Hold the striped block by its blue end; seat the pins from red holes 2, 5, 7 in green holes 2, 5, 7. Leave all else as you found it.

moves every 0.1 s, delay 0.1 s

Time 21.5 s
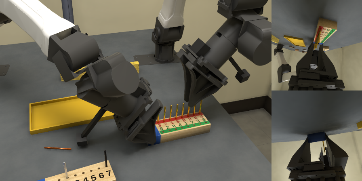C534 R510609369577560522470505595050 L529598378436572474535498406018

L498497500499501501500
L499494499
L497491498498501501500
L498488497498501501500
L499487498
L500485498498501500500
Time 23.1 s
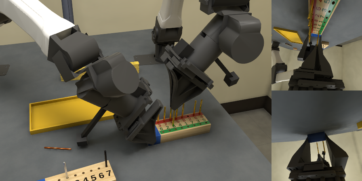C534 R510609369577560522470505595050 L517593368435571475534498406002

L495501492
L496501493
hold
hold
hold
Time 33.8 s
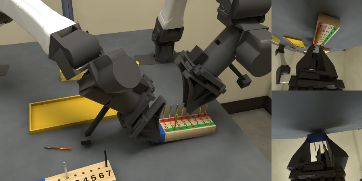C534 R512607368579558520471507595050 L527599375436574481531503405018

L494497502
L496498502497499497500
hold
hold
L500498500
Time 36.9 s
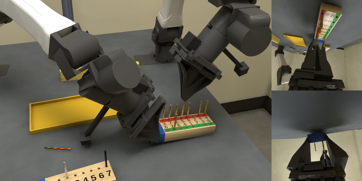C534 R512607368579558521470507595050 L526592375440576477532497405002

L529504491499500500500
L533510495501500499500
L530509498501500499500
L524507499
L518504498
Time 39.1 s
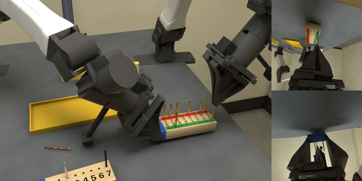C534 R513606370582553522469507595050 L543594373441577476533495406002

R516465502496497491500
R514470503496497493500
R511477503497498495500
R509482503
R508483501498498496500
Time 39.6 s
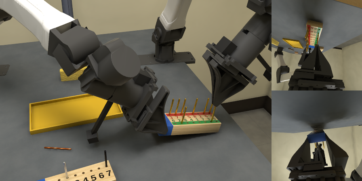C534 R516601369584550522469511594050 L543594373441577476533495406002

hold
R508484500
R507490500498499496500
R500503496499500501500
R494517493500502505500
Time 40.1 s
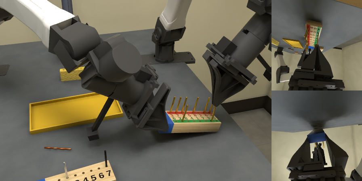C534 R516600370583551522469511594050 L543594373441577476533495406002

R492524495500502508500
R491525495501502509500
R491524496501502508500
R490525497501501508500
R488526497501502509500
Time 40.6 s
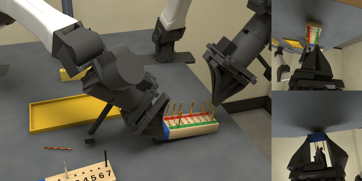C534 R514606368579557520470508595050 L543594373441577476533495406002

R486529498502502510500
R488524498502502508500
hold
hold
R491519498501501506490 L499501501500499497500
L496500501501499496500
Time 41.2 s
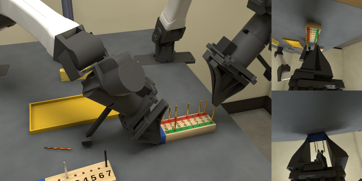C534 R512609369577561520470505595050 L543594373441577476533495406002

L496500503501498495500
R490521499502502507500 L496498502501499495500
R484529502503503511500 L497498502
R477541505504504516500 L498498501500500497500
R466556507506505522500
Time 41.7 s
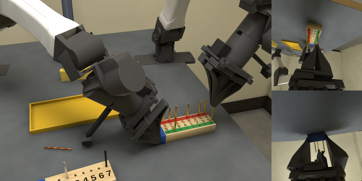C534 R512610369577561521470505595050 L541595373446580476534496406002

R457569509507506527500
R456572511507506528500
R455571509507507528500
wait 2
L500501501
L501505500500502499500
L501507500501502499500
L501510500503501499500
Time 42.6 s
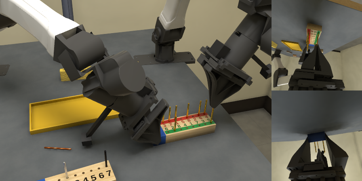C534 R512610369576562521470505595050 L541596373446581476534495406002

L501515502504500499500
L501518503504499498500
L502519504504498498500
L503520506505498499500
L504524509507498498500
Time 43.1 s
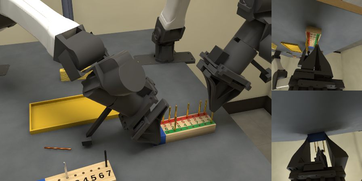C534 R512610369576562521470505595050 L541599373447582477535497406002

L503531512509499498500
L505531513509500497500
L504524512507503497500
L501511505503503499500
L496499498499502501500
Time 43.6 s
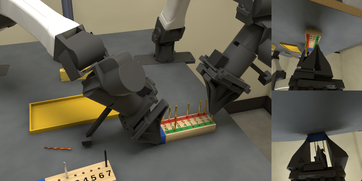C534 R512610369576562521470505595050 L542601373448582477535497407002

L498497497499501501500
hold
hold
L499499498499500500500
L500500499500500500516
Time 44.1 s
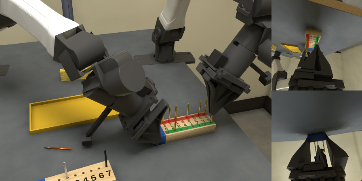C534 R512610369576562521470505595050 L541601373447582477534496406002

hold
hold
hold
L499499499
L500489498499500500500
L499478498498500500500
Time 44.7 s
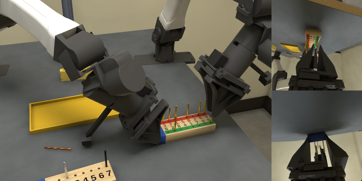C534 R512610369576562521470505595050 L541601373447582477534496406018

L491474497498500501500
L482475498497500503500
L466482499497500506500
L454488500496500508500
L449494505497501509500
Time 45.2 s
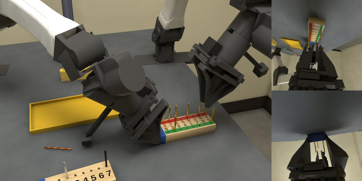C534 R512610369576562521470505595050 L534593372443579476534496406018

L454497507498501509500
L465502506499500507500
L474507503499500506500
L483513502500500504500
L489515502
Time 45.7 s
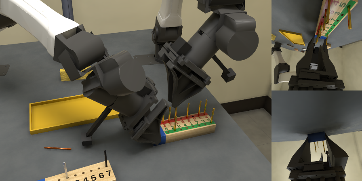C534 R512610369576562521470505595050 L518594374435572475534498406018

L493512502501500501500
L495508501
L496505501
hold
hold
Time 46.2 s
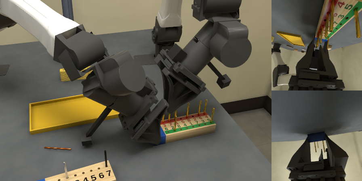C534 R512610369576562521470505595050 L516598374435571475534498406018

hold
L498501500500500501482
L500497498499499500500
L499493497498500500500
L498489497497501501500
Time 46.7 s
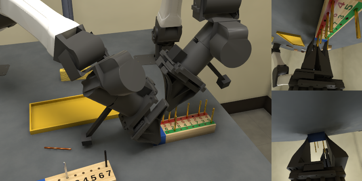C534 R512610369576562521470505595050 L516598374435571474535498406002

L499487497
L498484497497501501500
L498480496497502500500
L498478497
L499478497
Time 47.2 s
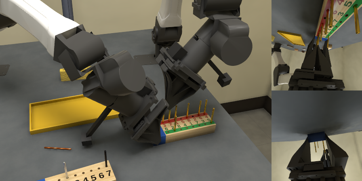C534 R512610369576562521470505595050 L516597374434571475534498406002

L500482497498501501500
L505487495499500501500
L510491492499499501500
L523497491
L534502493500499500500
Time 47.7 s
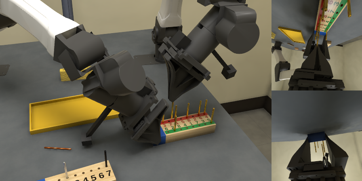C534 R512610369576562521470505595050 L519591372435571474534497406002

L537505495
L531505496499500500500
L521503496
L515502496
L512502497
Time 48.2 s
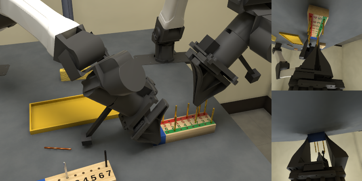C534 R512610369576562521470505595050 L532593371436572474534496406002

L510503498500499500500
hold
L503501498500500499500
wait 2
L501499498499500501500
L498498497499500502500
L498500497
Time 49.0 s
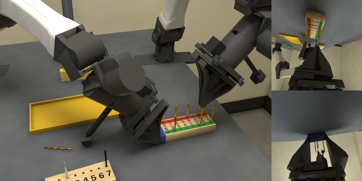C534 R512610369576562521470505595050 L535593371436572473535496406002

L499504499501500502500
L499508499502500502500
L499511500503500502500
L500514501503501499500
L500517503503502497500
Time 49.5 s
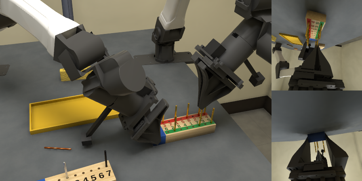C534 R512610369576562521470505595050 L534595371435571474535498406002

L502520505503500496500
L504522507504499497500
R456571509 L506524509507498496500
L506526512509499495500
L508526513509500494500
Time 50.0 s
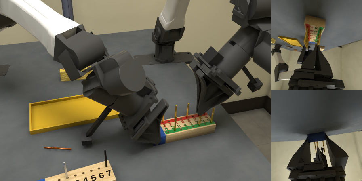C534 R512610369576562521470505595050 L534599371436573475535498406002

L508525513508502495500
L505510506503502498500
L500496499499501501500
L500493497498500501500
hold
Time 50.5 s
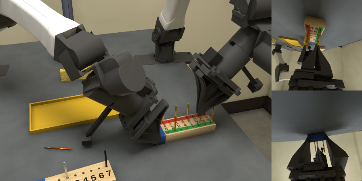C534 R512610369576562521470505595050 L534599371436572475534497406002

hold
R469550506505505520500 L501496498
R481531503503503512500 L501497499499500500516
R490517500502501507500
R499506501500500502500 L501496499
R500504500500500502500 L501488498
R499504498500500501525 L502480498498500499540
L510475500499499499540
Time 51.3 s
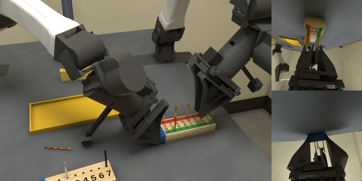C534 R513609369576561521470505595050 L534599371436572475534497406018

R499503500 L517475503500499499535
R494495497 L523475505
R489485496500500500500 L524478506
R482474494 L520485506
R476463493499500499500 L514492504
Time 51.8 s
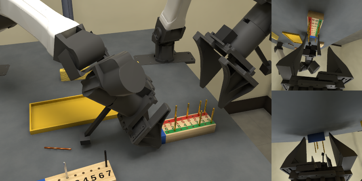C534 R511609368576562521470505595075 L539588372436572474535497406075

R474458493 L509497502501500499500
R477460494
R481470496
R486480498
R490489500
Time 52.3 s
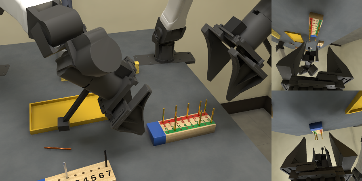C534 R502597365576562520470505595075 L543585374436573474535497406075

hold
hold
hold
hold
hold
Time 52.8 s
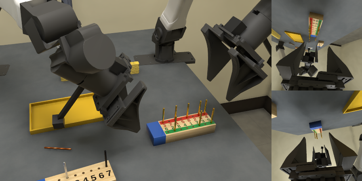C534 R500595365576562520470505595075 L543585374436573474535497406075

hold
hold
hold
hold
hold
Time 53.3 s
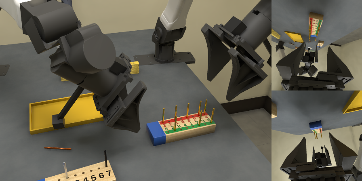C534 R500595365576562520470505595075 L543585374436573474535497406075

done
